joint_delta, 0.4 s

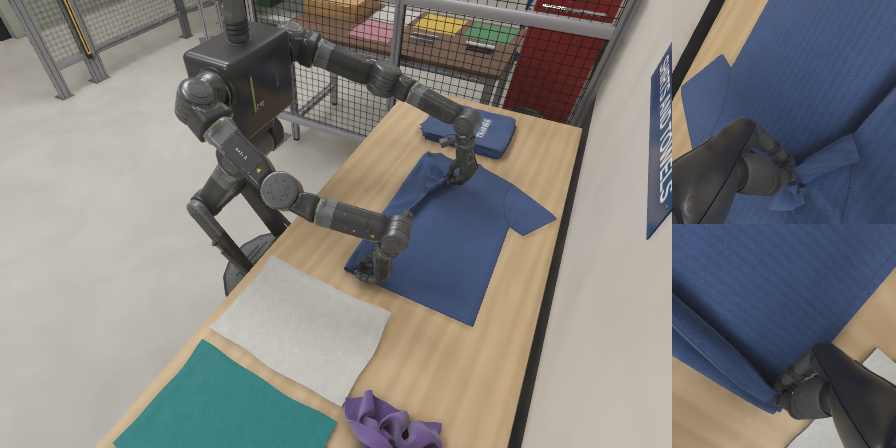R joints 62 12 -49 33 52 -99 13, 508 -210 832, -80 1 -60, 60 0 -80, 0, tips 14 40 125, 22 51 126, 5 52 126, -12 47 122, -28 49 110. L joints 74 16 -77 22 79 -69 -19, 616 270 848, -42 19 -89, -81 36 46, 0, tips 15 -41 125, 22 -52 126, 9 -52 126, -12 -47 122, -27 -49 109. Torso joints 344. Base. Camera 798 -884 1761, -34 61 -72, 88 48 0

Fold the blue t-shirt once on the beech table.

R516479496443498508477500t508545473i497475487m500487493r500501500l500500500 L517428412346615519407500t506456472i496528486m496513493r500500500l500499500 B500500500
